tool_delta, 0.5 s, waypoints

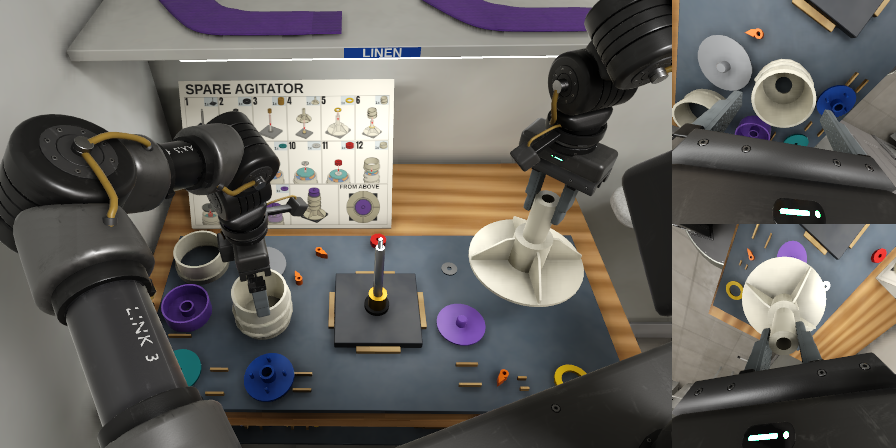R 287 540 536, 0 100 0, -71 0 70, 33. L -147 695 531, 0 100 -1, 25 -1 -97, 110. Base. Camera 814, -2 73 69, 100 2 0

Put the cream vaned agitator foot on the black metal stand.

R626632406500500496489 L500501500 B500500500
